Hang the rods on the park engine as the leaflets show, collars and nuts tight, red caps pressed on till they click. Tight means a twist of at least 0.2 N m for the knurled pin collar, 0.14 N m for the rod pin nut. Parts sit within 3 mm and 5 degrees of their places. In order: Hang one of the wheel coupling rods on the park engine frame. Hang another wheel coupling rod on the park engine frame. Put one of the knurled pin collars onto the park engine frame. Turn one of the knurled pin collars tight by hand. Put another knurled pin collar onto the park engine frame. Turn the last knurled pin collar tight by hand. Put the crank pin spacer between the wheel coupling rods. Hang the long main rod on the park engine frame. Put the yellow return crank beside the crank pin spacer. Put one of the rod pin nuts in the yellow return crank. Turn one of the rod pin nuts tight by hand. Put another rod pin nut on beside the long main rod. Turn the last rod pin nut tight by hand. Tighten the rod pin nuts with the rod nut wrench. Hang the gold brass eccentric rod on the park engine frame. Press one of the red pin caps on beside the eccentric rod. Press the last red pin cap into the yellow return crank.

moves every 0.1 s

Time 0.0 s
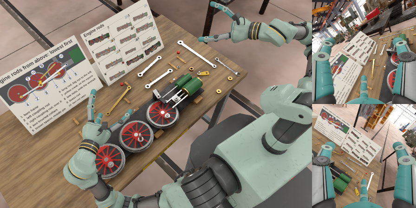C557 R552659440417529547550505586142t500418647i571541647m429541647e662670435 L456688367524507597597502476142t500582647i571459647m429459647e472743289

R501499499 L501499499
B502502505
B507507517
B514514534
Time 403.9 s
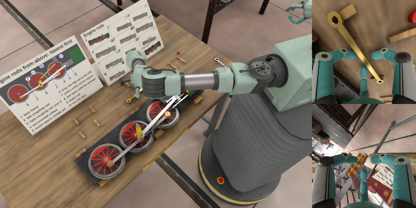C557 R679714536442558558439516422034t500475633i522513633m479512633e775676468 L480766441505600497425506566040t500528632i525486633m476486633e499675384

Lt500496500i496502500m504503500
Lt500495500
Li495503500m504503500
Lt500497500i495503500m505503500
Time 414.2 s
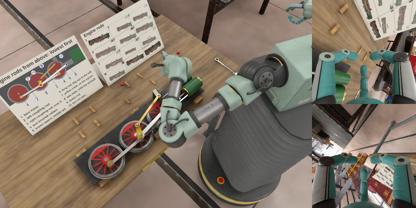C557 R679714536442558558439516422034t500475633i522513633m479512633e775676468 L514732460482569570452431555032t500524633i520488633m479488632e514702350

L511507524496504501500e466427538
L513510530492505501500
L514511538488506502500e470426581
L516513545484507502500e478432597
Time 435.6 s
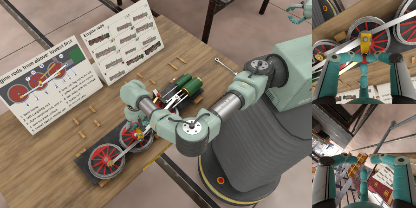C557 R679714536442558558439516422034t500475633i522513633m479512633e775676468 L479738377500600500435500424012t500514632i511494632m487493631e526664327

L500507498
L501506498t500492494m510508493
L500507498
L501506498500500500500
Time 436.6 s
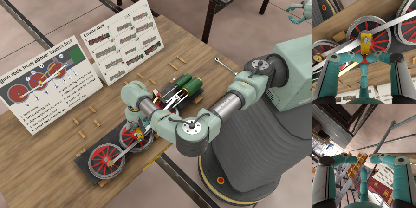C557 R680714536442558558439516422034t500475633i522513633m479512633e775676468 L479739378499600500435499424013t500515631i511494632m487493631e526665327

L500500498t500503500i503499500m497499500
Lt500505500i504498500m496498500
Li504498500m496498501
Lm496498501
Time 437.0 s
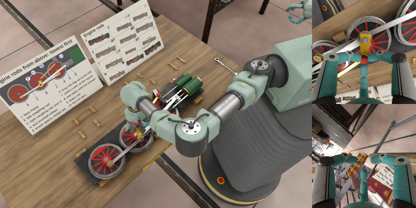C557 R679714536442558558439516422034t500475633i522513633m479512633e775676468 L479740377500600500435499424020t500519631i515492632m484491631e526665327

hold
Li503498501m499499501
Lt500501501
L501496499i502498501m500500501
L501492499
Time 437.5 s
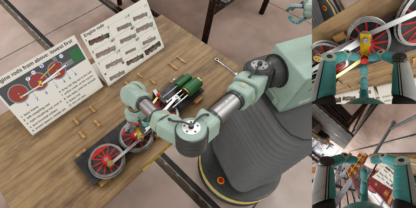C557 R679714536442558558439516422034t500475633i522513633m479512633e775676468 L479740377500600500435499424026t500521632i518490632m482490632e526665327

L500487498501500501500
L499484497
L499485497501500502500
L499489498e502484501
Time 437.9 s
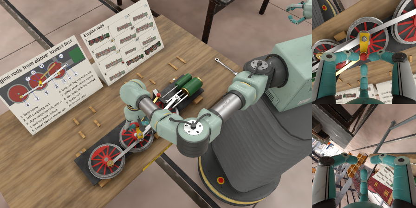C557 R679714536442558558439516422034t500475633i522513633m479512633e775676468 L479735377499600500435499424026t500521632i518490632m482490632e527663326

Le500476505
Le499468509
Le498468511
L501499499e498468513
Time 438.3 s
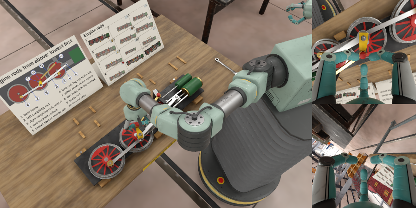C557 R679714536442558558439516422034t500475633i522513633m479512633e775676468 L479734377498600501435499424026t500521632i518490632m482490632e527654328

Le498469514
Le497469517
Le497470518
Le497470520
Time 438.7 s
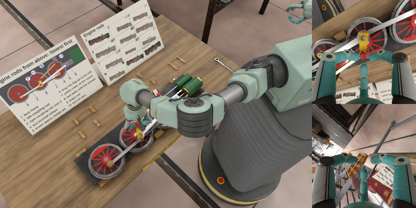C557 R679714536442558558439516422034t500475633i522513633m479512633e775676468 L479734377498600500435499424026t500521632i518490632m482490632e526644333

Le497471521
Le496472523
Le496474524
Le496475525
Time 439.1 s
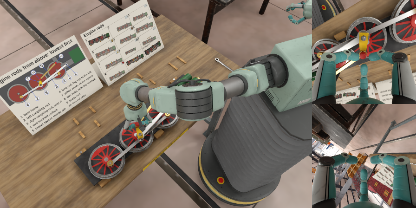C557 R679714536442558558439516422034t500475633i522513633m479512633e775676468 L479734377498600501435499424026t500521632i518490632m482490632e525635340

Le496477526
Le496478527
Le496480528
Le496481529
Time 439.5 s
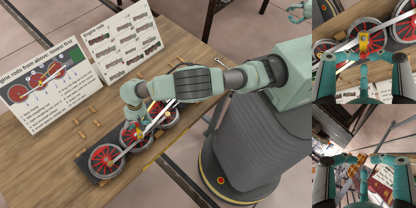C557 R679714536442558558439516422034t500475633i522513633m479512633e775676468 L479734377498600501435499424026t500521632i518490632m482490632e524627349

L500498499t500503500i503498500m497498500e496484527
L497491496502501502500t500511501i510494501m490494501e502485515
L493483492504501505500t500514507i517490511m483490511e510487500
L490476488507501510500t500519513i516491513m484491513e520487484
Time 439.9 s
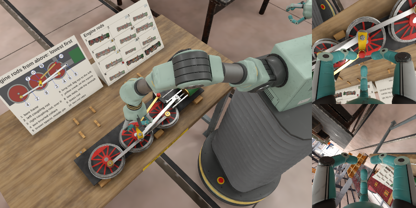C557 R679714536442558558439516422034t500475633i522513633m479512633e775676468 L478733376497600502435499424038t500527633i523487633m477487633e524622355

L489473485509501515500e528488472
L489471483511502520500i505497504m495497504
L489471482513502523500t500503502
L498474487514503526500t500501500
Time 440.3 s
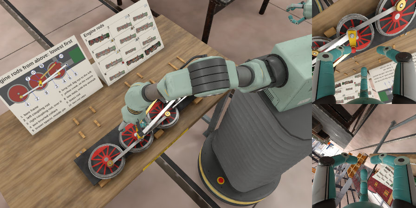C557 R679714536442557558439516422034t500475633i522513633m479512633e775676468 L473723371477596514434495425070t500543646i537479645m463479645e534619344

L509477494515503528500t500500499
L521479502515503528500
L527481507515502527500
L531483511513502524500e515477514
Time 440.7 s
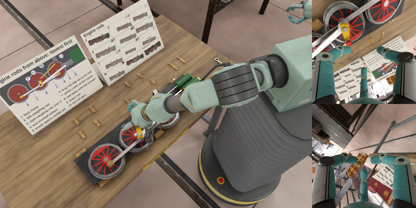C557 R679714536442558558439516422034t500475633i522513633m479512633e775676468 L477716371450581530435487426070t500543645i537478645m463478645e547614337

L534486514512502522500e504479522
L532488514510501518500e498486520
L529490513508501515500e498495509
L523492511506501512500e500501498
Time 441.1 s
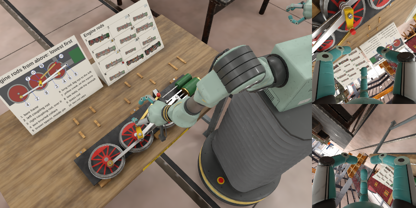C557 R679714536442558557439516422034t500475633i522513633m479512633e775676468 L487712376434565539437481425070t500543645i537478645m463478645e548609343

L519494508505501509500e501504493
L513496506e501504493
L507498503502500503500e501503496
Le500502498
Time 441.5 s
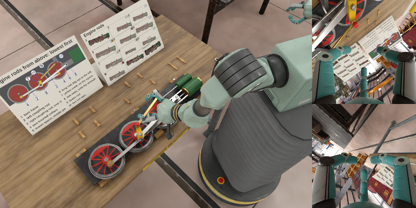C557 R679714536442557558439516422034t500475633i522513633m479512633e775676468 L492711379430557542438479424070t500543645i537478645m463478645e548609341

hold
hold
hold
hold
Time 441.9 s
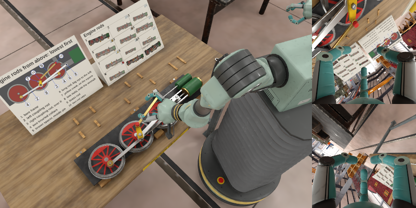C557 R679714536442558558439516422034t500475633i522513633m479512633e775676468 L492711379429557542438479424070t500543645i537478645m463478645e548610341

hold
L500499498
hold
hold
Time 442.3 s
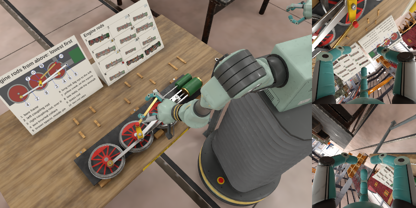C557 R679714536442558558439516422034t500475633i522513633m479512633e775676468 L492711379429557542438479424070t500543645i537478645m463478645e548610341

hold
hold
hold
hold
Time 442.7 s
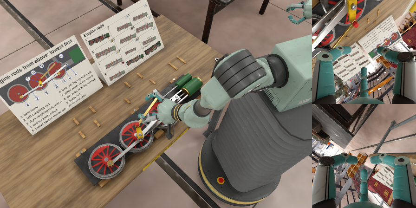C557 R679714536442558558439516422034t500475633i522513633m479512633e775676468 L492711379429557542438479424070t500543645i537478645m463478645e548610341

done
